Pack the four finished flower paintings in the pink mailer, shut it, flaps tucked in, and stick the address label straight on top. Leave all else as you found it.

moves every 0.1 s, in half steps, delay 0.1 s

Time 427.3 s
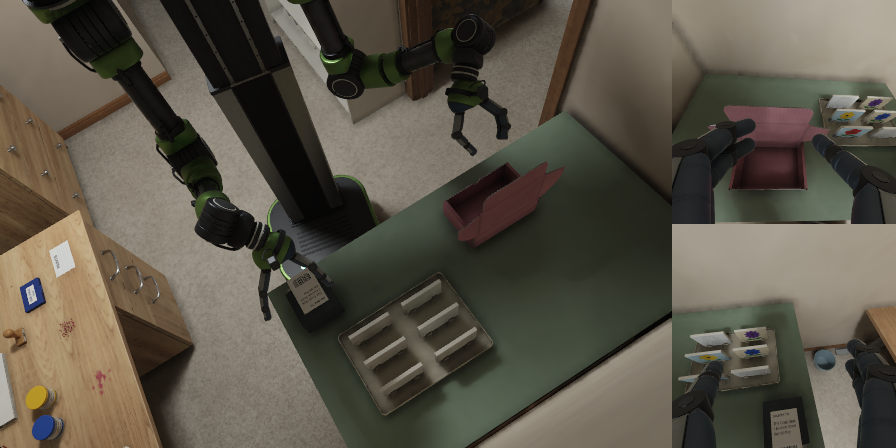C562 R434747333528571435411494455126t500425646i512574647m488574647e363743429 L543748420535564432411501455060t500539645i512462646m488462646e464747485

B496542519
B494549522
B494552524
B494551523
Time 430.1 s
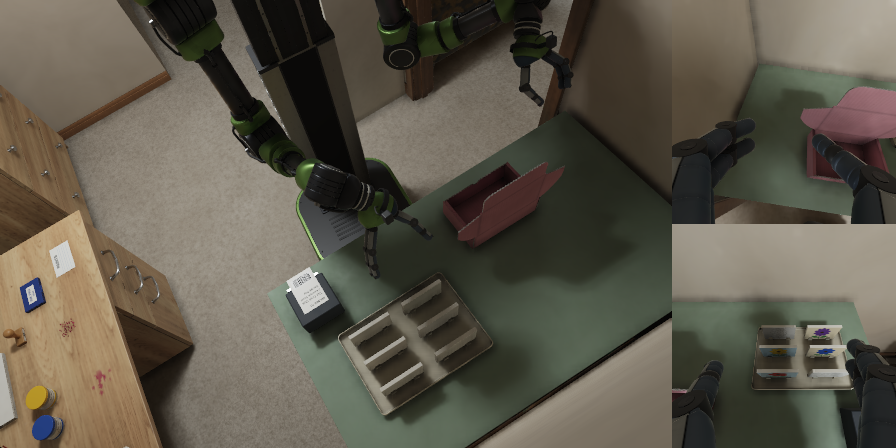C562 R488760357535571439417494445126t500425646i512574647m488574647e404754443 L586761456542565436417500445060t500539645i512462646m488462646e498757510

R497548502e502550499 L497546502e500550500
R496548501e502550499 L497548502e500550500
R496548501e500550500 L497548500e502550499
R497548500e502550499 L497548500e500550500
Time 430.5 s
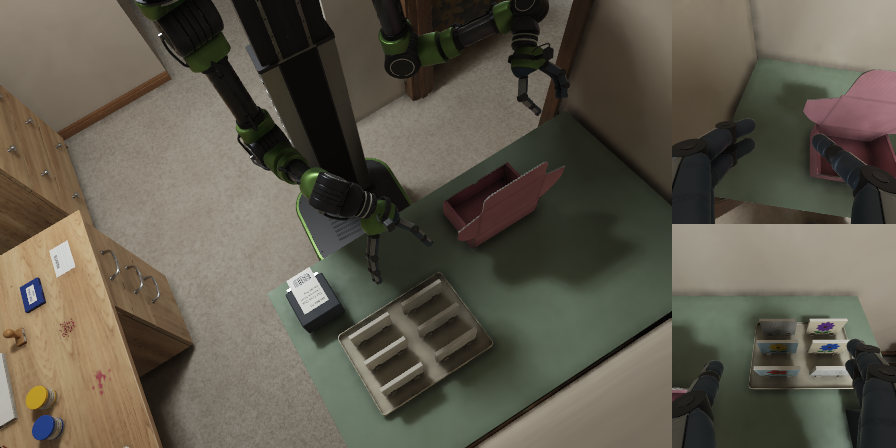C562 R487769357535571439417494445126t500425646i512574647m488574647e404763443 L586770457542564436417500445060t500539645i512462646m488462646e497766510

R498548501e502550499 L497548500e500550500
R498548501e502550499 L498548501e502550499
R497550502e500550500 L497548502e500550500
R497546502e502550499 L497546502e502550499
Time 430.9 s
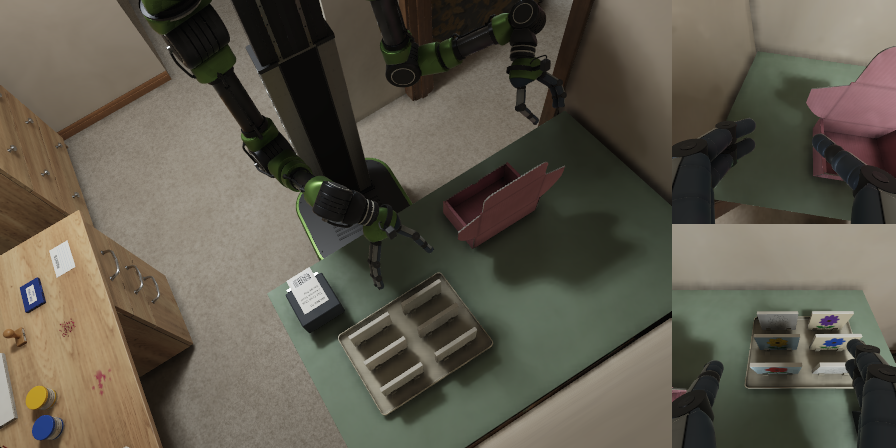C562 R488778357535571439417494445126t500425646i512574647m488574647e404772443 L586779457542564436417500445060t500539645i512462646m488462646e497776510

R497546502e502550499 L497546502e502550499
R498546501e502550499 L498546501e502550499
R497546500e502550499 L498546501e503550500
R497540500e504548495 L497538500e504550499
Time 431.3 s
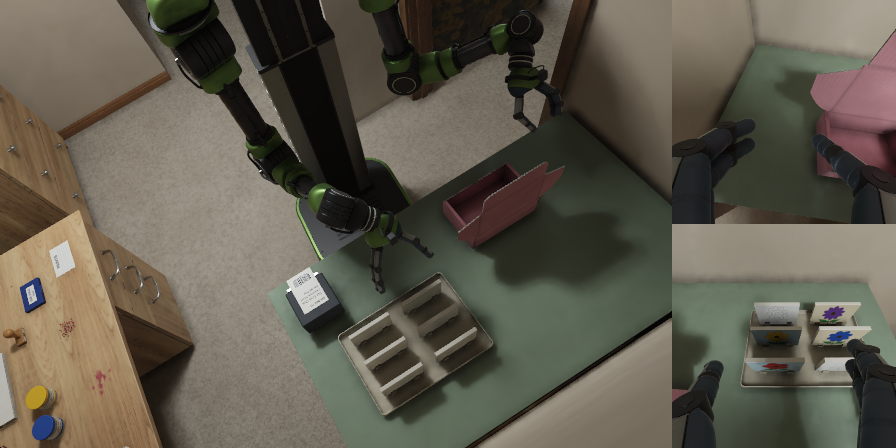C562 R488786357535571439417494445126t500425646i512574647m488574647e404781443 L586788457542564436417500445060t500539645i512462646m488462646e498785510

R497526500e504538495 L497526500e504538499
R498512501
hold
L497500502
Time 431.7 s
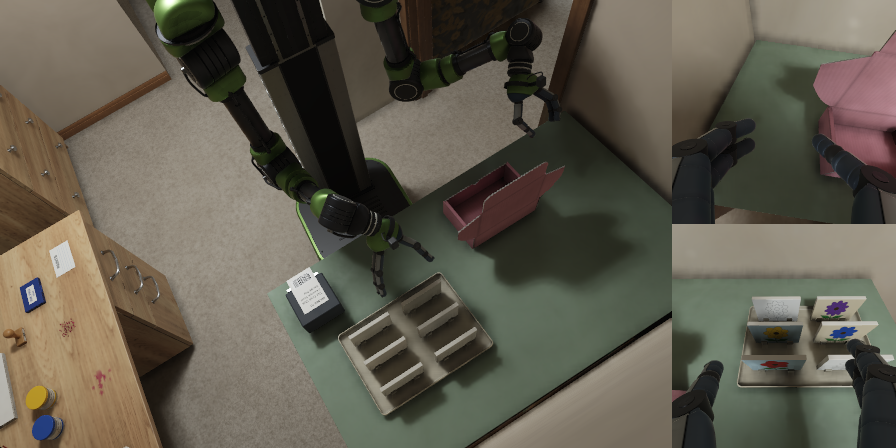C562 R488790357535571438417494445126t500425646i512574647m488574647e404786443 L586791456542564436417500445060t500539645i512462646m488462646e498789510

hold
hold
hold
R506518498
R516538495
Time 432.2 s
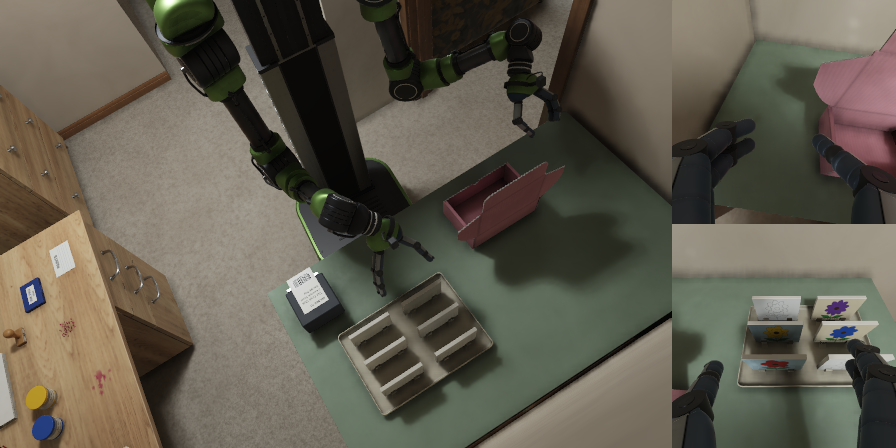C562 R488790357535571439417494445126t500425646i512574647m488574647e404785443 L586791457542564436417500445060t500539645i512462646m488462646e498789510

R530566490
R538582483
R535588480
R527580479
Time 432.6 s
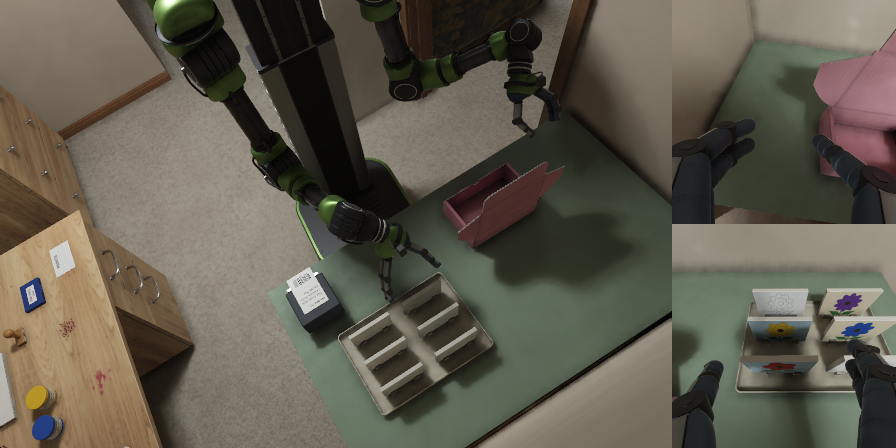C562 R494802354535571439417494445126t500425646i512574647m488574647e406785442 L586791457542564436417500445060t500539645i512462646m488462646e498789510

R518566481
R511550484
R503530490
hold
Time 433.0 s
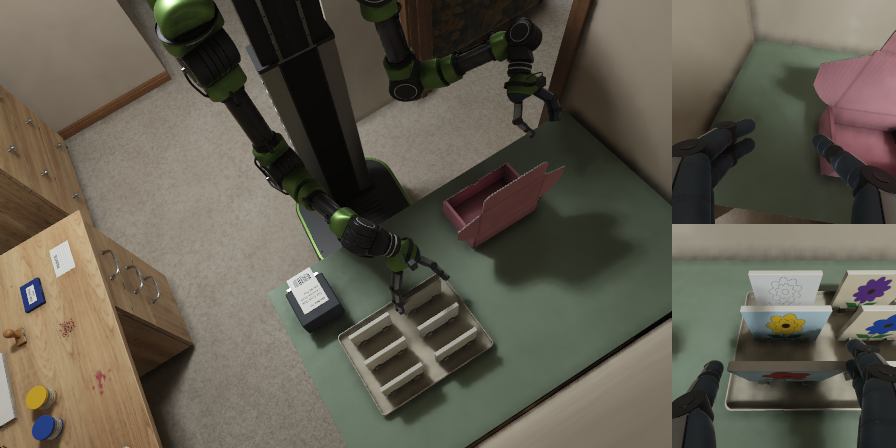C562 R497814351535571439417494445126t500425646i512574647m488574647e407784441 L586791457542564436417500445060t500539645i512462646m488462646e498789510

R497502500
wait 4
R500500500
hold
hold
